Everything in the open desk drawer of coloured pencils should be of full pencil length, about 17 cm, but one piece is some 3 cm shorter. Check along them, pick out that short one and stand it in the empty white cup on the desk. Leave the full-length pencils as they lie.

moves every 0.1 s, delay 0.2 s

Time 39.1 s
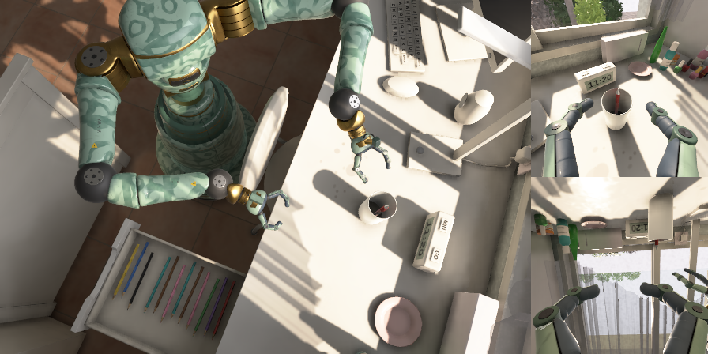C575 R512722288590524463538500593035t500477584i500523584e411699302 L563714312548546425416500446052t500532596i500469597e546689407

hold
hold
hold
hold
hold
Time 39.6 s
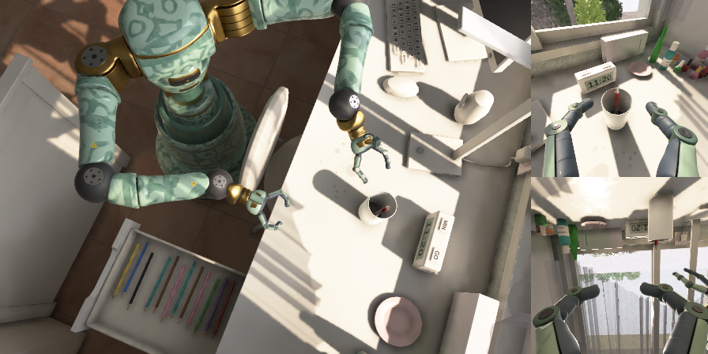C575 R512722288590524463538500593035t500477584i500523584e411699302 L563714312548546425416500446052t500532596i500469597e546689407

hold
hold
hold
hold
hold
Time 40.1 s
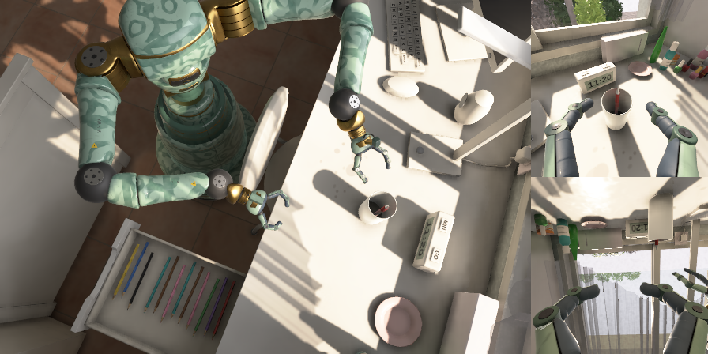C575 R512722288590524463538500593035t500477584i500523584e411699302 L563714312548546425416500446052t500532596i500469597e546689407

hold
hold
hold
hold
hold
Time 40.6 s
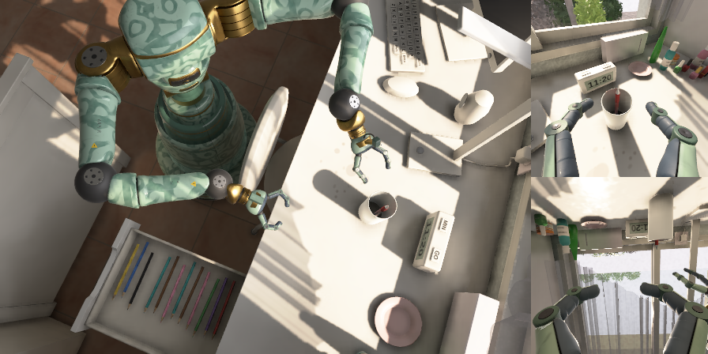C575 R512722288590524463538500593035t500477584i500523584e411699302 L563714312548546425416500446052t500532596i500469597e546689407

hold
hold
hold
hold
hold
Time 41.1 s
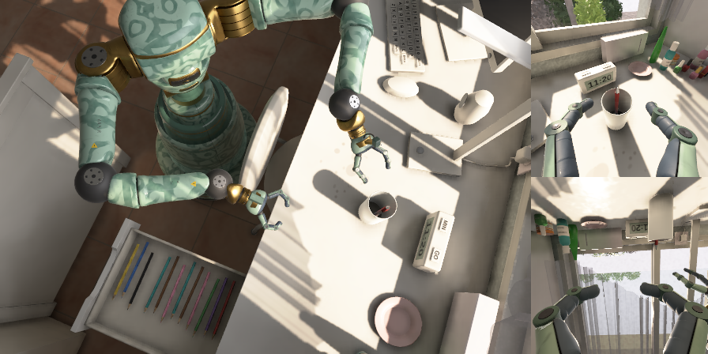C575 R512722288590524463538500593035t500477584i500523584e411699302 L563714312548546425416500446052t500532596i500469597e546689407

done
